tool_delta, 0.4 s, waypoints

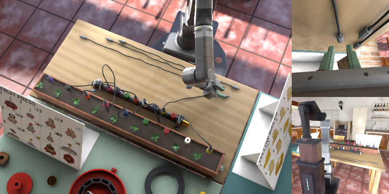R 314 1471 620, 69 72 -5, 6 2 100, 25. Base. Camera 1519, -3 92 38, 100 3 0

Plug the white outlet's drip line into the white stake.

R514501530500497503500
